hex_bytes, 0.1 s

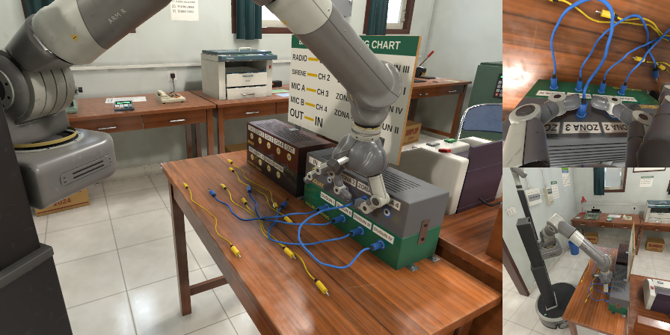R 240 369 706, 2 99 17, -56 -13 82, 16, tips 0 -21 158, 30 123 158, 0 18 160, -30 123 158. Base. Camera 494, 0 37 93, 100 0 0

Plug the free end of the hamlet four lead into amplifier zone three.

800800800800800800DCC800810800800800800800800800800800800800800800
